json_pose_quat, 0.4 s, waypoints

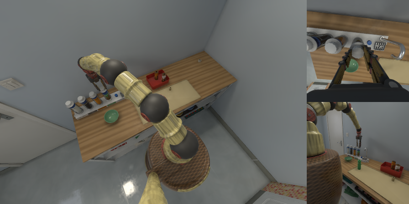R 764 279 236, 0 0 -100, 15 -99 0, 40. Base. Camera 40 165 1054, 41 -23 -88, -48 -88 1
{"arm": {"position": [0.764, 0.279, 0.236], "rotation": [0.001, 0.997, 0.073, 0.001], "gripper": 0.040}, "base": [0.000, 0.000, 0.000]}

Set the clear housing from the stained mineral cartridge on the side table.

{"arm": {"position": [0.753, 0.285, 0.385], "rotation": [0.001, 0.997, 0.077, 0.001], "gripper": 0.028}}
